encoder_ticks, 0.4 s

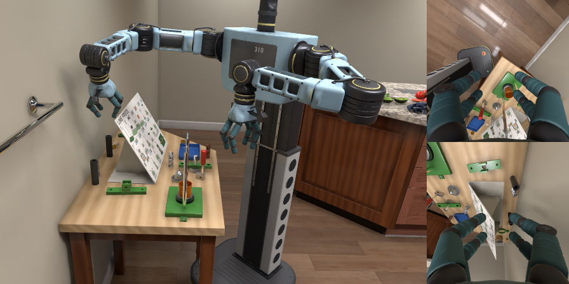R joints 95 44 -101 78 -89 106 -102, 494 -324 1077, -29 -27 -92, 71 -71 -1, 37, tips 19 -27 131, 19 27 131, -19 28 131, -19 -28 131. L joints 76 54 -81 137 -97 95 72, 321 144 1061, 0 0 -100, 98 -18 0, 54, tips 18 35 131, 19 -35 131, -19 -36 131, -19 35 131. Torso joints 812. Base. Camera 1063 711 1455, -68 -62 -39, -69 72 6
3127,2548,900,2933,1033,3257,886,37,19,-27,131,19,27,131,-19,28,131,-19,-28,131,2914,2659,1131,3611,942,3128,2870,54,18,35,131,19,-35,131,-19,-36,131,-19,35,131,812,0,0,2048

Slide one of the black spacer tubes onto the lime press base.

3134,2569,800,2974,876,3136,538,38,19,-26,130,19,27,131,-19,27,131,-19,-27,131,2916,2659,1133,3612,945,3130,2870,54,18,35,131,19,-35,131,-19,-35,131,-19,35,131,811,0,0,2048
